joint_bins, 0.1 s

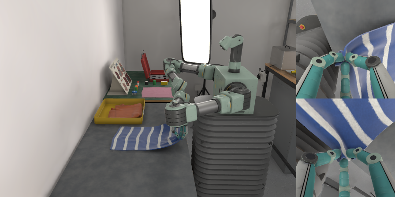R joints 96 30 -108 139 -125 91 -23, 315 -111 791, 0 0 -100, 26 -97 0, 7, tips 0 -18 144, 11 3 145, -4 -2 145. L joints 88 31 -98 137 -130 103 89, 325 108 790, 0 0 -100, 97 26 0, 6, tips 0 7 145, 7 -7 145, -13 -9 142. Torso joints 248. Base. Camera 438 1414 1542, 5 -93 -37, -100 -5 -2

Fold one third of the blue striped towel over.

131 128 131 128 133 129 127 26 128 128 128 128 128 128 128 128 128 131 128 131 129 132 130 128 17 128 128 128 128 128 128 128 128 128 128 128 128 128
